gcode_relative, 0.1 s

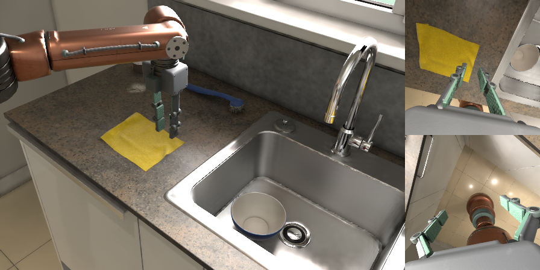R 511 13 1150, 0 0 -100, 0 -100 0, 138. L 447 795 1002, 1 2 -100, 73 -68 -1, 34. Camera 443 2 1580, 10 79 -61, 99 -9 4

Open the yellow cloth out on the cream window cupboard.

T2 G91 G1 X0.3 Y0.1 Z-0.7
